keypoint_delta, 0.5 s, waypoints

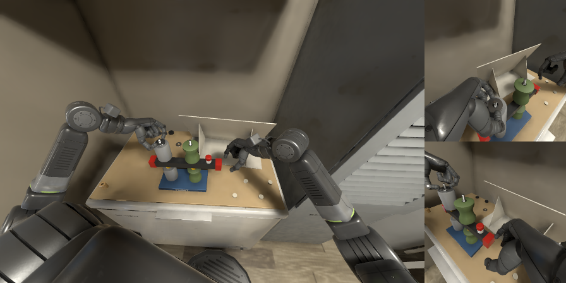R 64 419 323, -48 87 -14, -29 0 96, 32, tips 16 15 124, 15 79 125, 6 43 74, -10 40 66, -22 39 59. L -186 365 367, 49 85 -18, -38 3 -93, 17, tips 17 -24 107, 17 -68 108, 6 -45 63, -10 -43 56, -22 -42 51. Base. Head 23 44. Camera 1481, 0 70 72, 100 0 0

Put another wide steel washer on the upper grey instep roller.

R500500500501500496498500504t501500500i500500500m500500500r500500500l500500500 L500502500506501513495501486t500497498i501505498m500500500r500500500l500500500 B500500500
